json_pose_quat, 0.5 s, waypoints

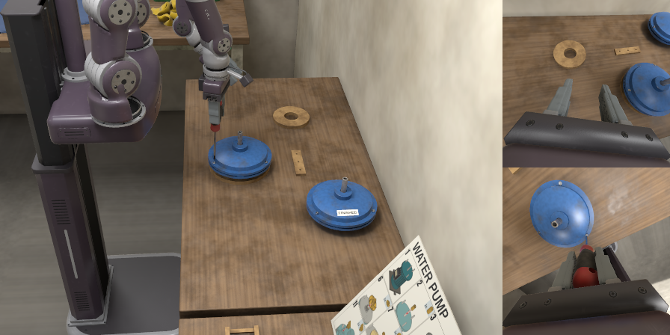R 302 -43 210, -1 -1 -100, -32 -95 1, 33. L 369 249 170, 68 -24 -69, -34 -94 0, 48. Base. Camera 261 -1403 1080, 8 79 -61, 100 -9 2
{"right": {"position": [0.302, -0.043, 0.210], "rotation": [0.004, 0.987, -0.161, -0.004], "gripper": 0.033}, "left": {"position": [0.369, 0.249, 0.170], "rotation": [0.066, 0.906, -0.161, 0.385], "gripper": 0.048}, "base": [0.000, 0.000, 0.000]}

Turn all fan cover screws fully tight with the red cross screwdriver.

{"right": {"position": [0.321, -0.012, 0.237], "rotation": [0.004, 0.802, -0.598, -0.002], "gripper": 0.024}, "left": {"position": [0.368, 0.249, 0.170]}}
